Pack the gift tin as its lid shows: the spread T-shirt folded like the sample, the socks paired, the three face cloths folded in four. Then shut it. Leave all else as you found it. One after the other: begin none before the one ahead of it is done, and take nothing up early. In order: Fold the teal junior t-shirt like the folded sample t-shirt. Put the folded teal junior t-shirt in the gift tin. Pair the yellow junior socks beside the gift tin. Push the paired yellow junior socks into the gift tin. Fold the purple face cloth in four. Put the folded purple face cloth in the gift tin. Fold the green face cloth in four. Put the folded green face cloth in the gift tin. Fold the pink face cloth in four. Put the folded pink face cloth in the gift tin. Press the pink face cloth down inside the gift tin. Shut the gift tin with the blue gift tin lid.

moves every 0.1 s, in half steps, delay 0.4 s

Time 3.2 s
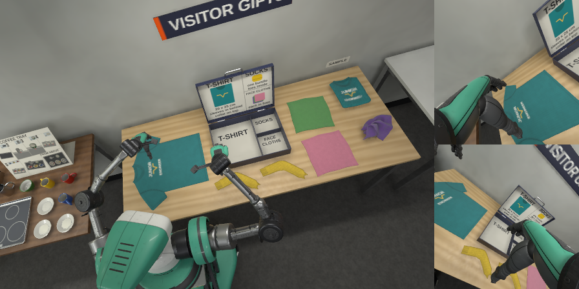C560 R458751369500600500478500598096t515488623i521606624m504606625r487607622l472604602e511754297 L368758398500600500521500402096t515512623i521394624m504394625r487393622l472396602e311747329

R504510511499504502500
R512524523498506506500
R517538535498510509500e507532516
R518554547498512509500e506538521
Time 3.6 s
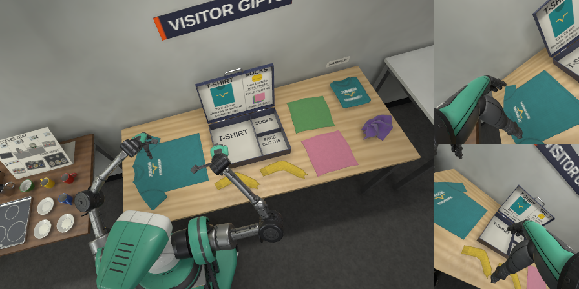C560 R459751369500600500478500598096t515488623i521606624m504606625r487607622l472604602e511754297 L368758398500600500521500402096t515512623i521394624m504394625r487393622l472396602e311747329

R515568557495514509500e505546528
R507582563495512509500e502554538
R495594569494512508500e498558546
R476602569495510506500e492562553
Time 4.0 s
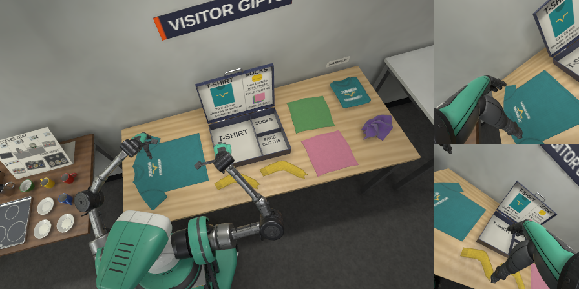C560 R461759376494600498485501599096t515488623i521606624m504606625r487607622l472604602e512760301 L368758398500600500521500402096t515512623i521394624m504394625r487393622l472396602e311747329

R459610568495508503500e487564559
R442610563497502500500e477560565
R421604557500498497500e472552562
R409600547501496496500e465548564
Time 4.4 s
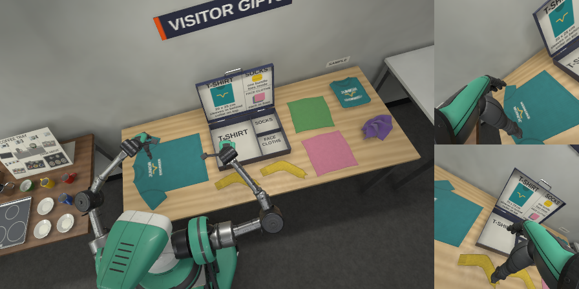C560 R460778390488599494493506600096t515488623i521606624m504606625r487607622l472604602e512773310 L368758398500600500521500402096t515512623i521394624m504394625r487393622l472396602e311747329

R401588537504492493500e463536560
R399582525505490491500e458534559
R399566518508488491500e458528553
R409554510509488492500e463518545
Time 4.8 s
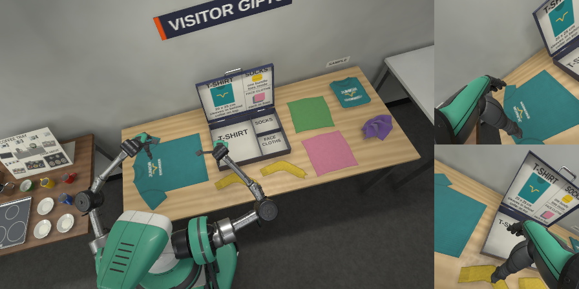C560 R444800402489599492493508599096t515488623i521606624m504606625r487607622l472604602e506784324 L368757398500600500521500402096t515512623i521394624m504394625r487393622l472396602e311746329

R421544504511488493500e468512536
R436532499509490495500e471508528
R453522497507492495500e481504520
R473514498e487504513
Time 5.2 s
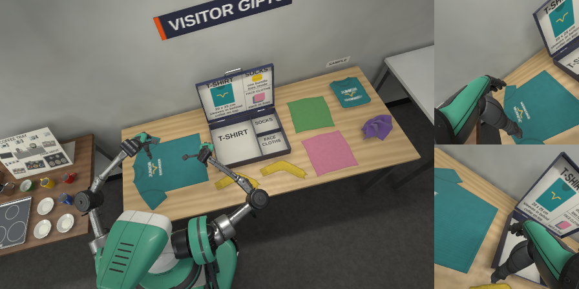C560 R424815406496600495484504599096t515488623i521606624m504606625r487607622l472604602e497790336 L368758398500600500521500402096t515512623i521394624m504394625r487393622l472396602e311747329

Re496500505
R500500500502498501500
R501498498
R501498498500500500500
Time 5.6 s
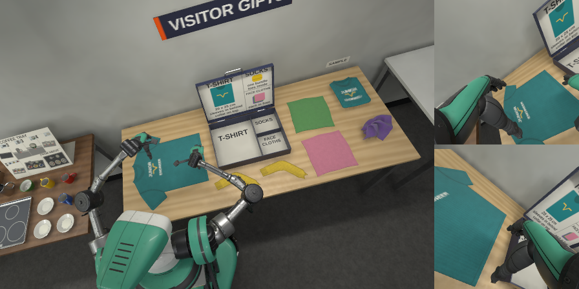C560 R413821406500600500479500598096t515488623i521606624m504606625r487607622l472604602e492792340 L368758398500600500521500402096t515512623i521394624m504394625r487393622l472396602e311747329

L498500499t500498501i500502501m500502500r500502500l500501501
L490508497t500493501i500507501m500508500r500508500l500505503
L478518495t500489501i500511501m500512500r500512500l500508504
L464530491t500493500m500511500r500511500l501508504
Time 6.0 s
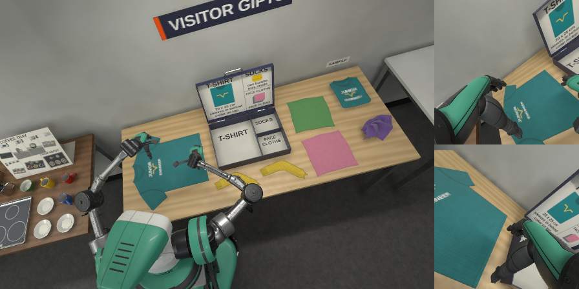C560 R413821405500600500478500598096t515488623i521606624m504606625r487607622l472604602e493791340 L368758398500600500521500402096t515512623i521394624m504394625r487393622l472396602e311747329

L452540489t500495500i500504500m500505500r500505500l500502501
L445550485t500496500m500501500r500503500l500503501
R498500499 L439556483t500488501i500506501m500503500
L439558483t500498500i500501500m500501500
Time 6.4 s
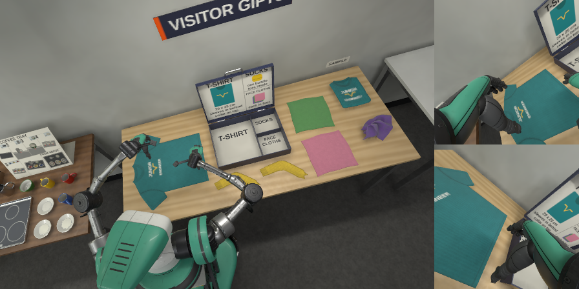C560 R414821406500600500478500598096t515488623i521606624m504606625r487607622l472604602e493791340 L364762397500600500521500402082t515502624i521405625m504405625r488405622l472403606e306749328

L439560483i500501500m500501500
L440560484500500500500
L440562484
L440562484
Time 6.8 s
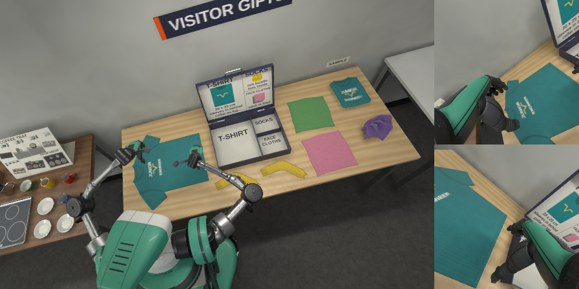C560 R413821405500600500478500598096t515488623i521606624m504606625r487607622l472604602e493791340 L351773394500600500521500402070t515494625i521409626m504408625r488408622l473409609e292757323

L442562485
L442562485
L443564484
L445564485
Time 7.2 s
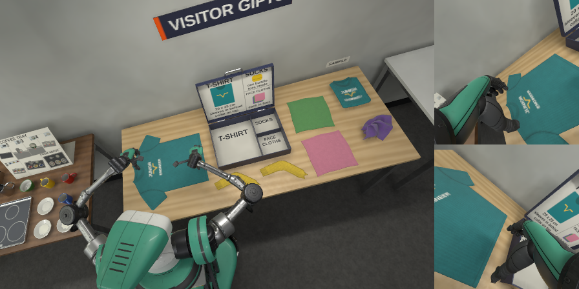C560 R413821405500600500478500598096t515488623i521606624m504606625r487607622l472604602e493791340 L339786390500600500521500402074t515498624i521408626m504408625r488408622l473410609e280765315

L446566484
L448568485
L449568486
L455560488
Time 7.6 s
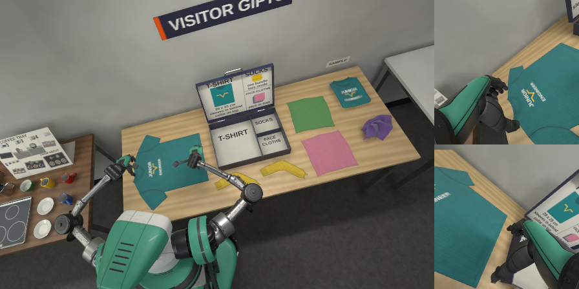C560 R413821405500600500478500598096t515488623i521606624m504606625r487607622l472604602e493791340 L327800387500600500521500402074t515498624i521408626m504408625r488408622l473410609e272772305

L462550489
L474538491
L482528493
L490514497
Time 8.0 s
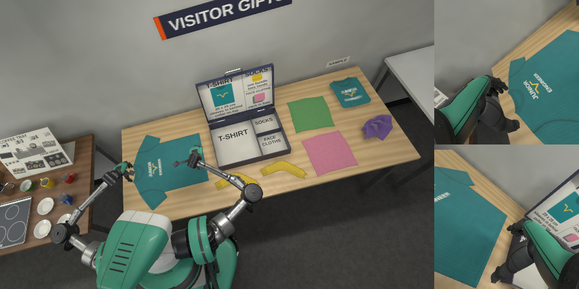C560 R413821405500600500478500598096t515488623i521606624m504606625r487607622l472604602e493791340 L316814384500600500521500402075t515498624i521408626m504408625r488408622l473410609e266778295

L496504499
hold
hold
R500506500t500505501i500495501m500495500r500495500l500497502 L500506500t500494500i500503500m500505500r500505500l500504500
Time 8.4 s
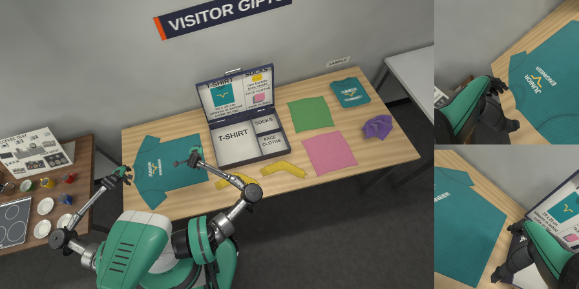C560 R413821405500600500478500598096t515488623i521606624m504606625r487607622l472604602e493791340 L312820382500600500521500402075t515498624i521408626m504408625r488408622l473410609e265780291

R500514500t500510501i500490501m500489500r500489500l500492504 L500514500t500489500i500509500m500511500r500511500l500504500
R500522500t500511501i500488501m500488500r500488500l500491504 L500522500t500489500i500510500m500511500r500511500l499503500
R498528499t500513500i500488500m500488500r500488500l501492504 L500528500t500495500i500509500m500505500r500505500l499499499
R500536497t500512500i500489500m500488500r500488500l501494503 L501536498t500497500i500504500m500503500r500503500l499497498
R500540497t500512500i500489500m500488500r500488500l500490502 L501538498t500498500i500501500l499500498
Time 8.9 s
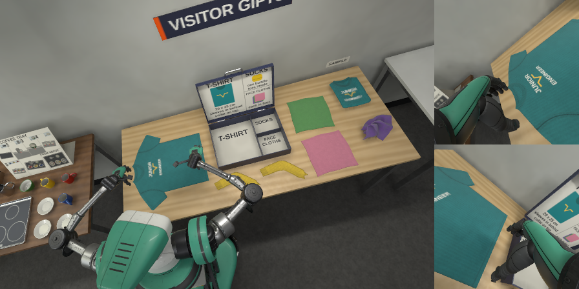C560 R413822406500600500478500598092t515493624i521600625m504601625r488601622l472601604e493792340 L312822383500600500521500402065t515493624i521412626m504413625r488413622l474415610e265780291

R500540500t500504500i500499500m500499500r500494500 L500540500t500490499i500504499m500504499
R500540500t500513500i500494500m500498500r500495500l500493500 L500540500t500498500i500502500m500501500l499497498
R498540499t500503500i500496500m500496500l500498500 L500540500t500502500i500500499l500500499
R500540497t500502500m500495500l500498500 L500540500i500498500l500501500
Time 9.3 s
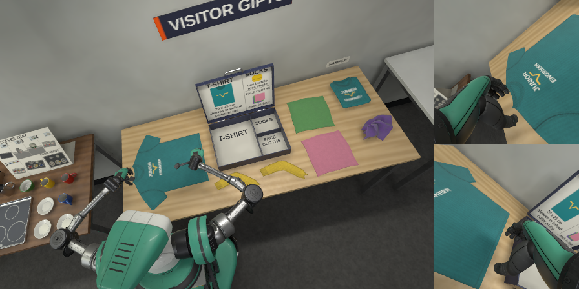C560 R413829405500600500478500598061t515508624i521585626m504585625r488585622l473590609e493794339 L312829382500600500521500402051t515486624i521420626m504420625r488420622l473417611e265782291

R500540497t500501500i500498500m500499500 L501540498
R500540500t500499500i500499500m500498500 L501540498
R500540500 L500540500
R498540499 L500540500e502506501
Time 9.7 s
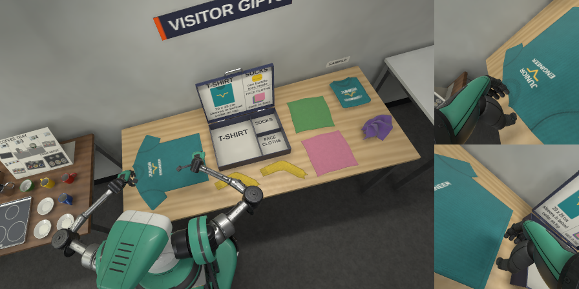C560 R413838405500600500478500598051t515515625i521580626m504581625r488580622l472583609e493797338 L312838383500600500521500402048t515485624i521421625m504421625r488420622l473418609e265785291

R500534497 L500534500
R501528498 L500526500
R501522498 L501522498
R500516500 L500514500501498498500
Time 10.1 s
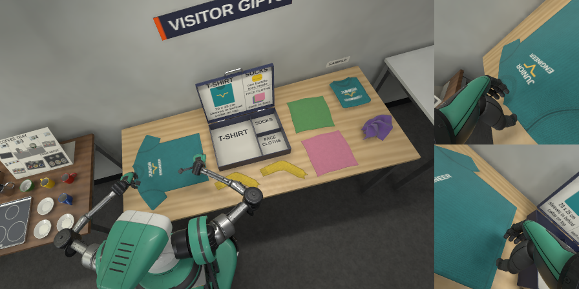C560 R413847405500600500478500598050t515514625i521579626m504579625r488580622l472582609e493799337 L312847382500600500521500402050t515486624i521420625m504421625r488420622l472418609e265787291

L500508500
R500502500 L498502499500500500500
hold
hold
